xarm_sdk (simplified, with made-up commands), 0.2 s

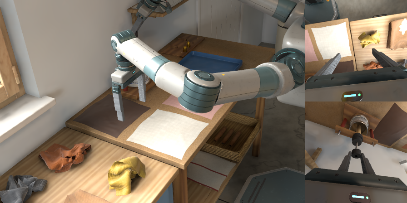R 823 83 300, 56 11 -82, -20 98 0, 37. L 529 533 227, 0 0 -100, 0 100 0, 128. Base. Camera -193 1446 990, 48 -69 -54, -85 -53 -7
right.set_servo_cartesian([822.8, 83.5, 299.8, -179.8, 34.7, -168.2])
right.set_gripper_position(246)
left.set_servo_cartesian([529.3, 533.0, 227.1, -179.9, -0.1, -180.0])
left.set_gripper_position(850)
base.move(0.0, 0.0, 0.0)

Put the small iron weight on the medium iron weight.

right.set_servo_cartesian([835.1, 84.4, 287.3, -179.7, 35.3, -168.2])
right.set_gripper_position(0)
left.set_servo_cartesian([528.8, 533.0, 227.3, -179.9, 0.0, -180.0])
base.move(0.0, 0.1, 0.0)
